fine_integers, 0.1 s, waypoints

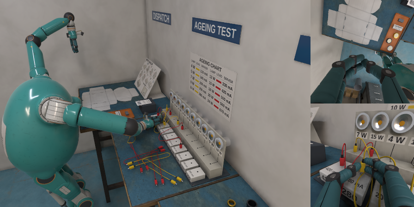R 665 -119 61, 98 18 -3, 18 -97 18, 6, tips 0 -11 144, 12 12 146, -12 12 147. L 330 511 466, 0 0 -100, 0 -100 0, 0, tips 0 6 145, 12 -3 146, -12 -3 146. Base. Camera -40 -1202 824, 47 76 -45, 84 -54 -3
66464,-11875,6100,22188,4114,21803,558,0,-1086,14445,1151,1206,14560,-1152,1157,14673,32976,51118,46648,-31416,-22,-15,0,0,577,14475,1151,-300,14644,-1152,-300,14644,0,0,0

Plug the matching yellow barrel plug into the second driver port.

66329,-11871,5452,22285,4042,21723,0,0,111,13947,1152,409,14260,-1151,60,14176,32958,51106,46658,-31429,-2,-15,49,0,471,14425,1151,-68,14524,-1151,-68,14524,5,28,1
